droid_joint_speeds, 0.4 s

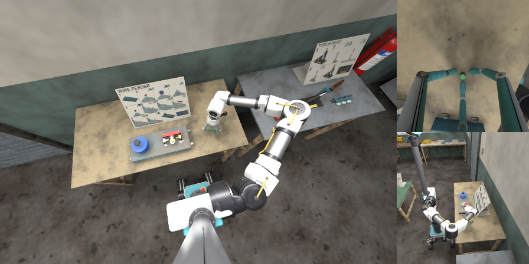R joints 113 52 -120 109 -86 71 73, 476 -203 16, 0 0 -100, -94 34 0, 33, tips 0 -23 200, 20 12 199, -20 11 200. Torso joints 276. Base. Camera 118 -22 975, 35 -8 -93, -24 -97 0

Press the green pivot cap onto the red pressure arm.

[0.00, 0.00, 0.00, 0.00, 0.00, 0.00, 0.00, 0.91, 0.000, 0.021, 0.000, -0.013, -0.009, 0.000, 0.016, -0.009, 0.000, 0.000, 0.000, 0.000, 0.000]
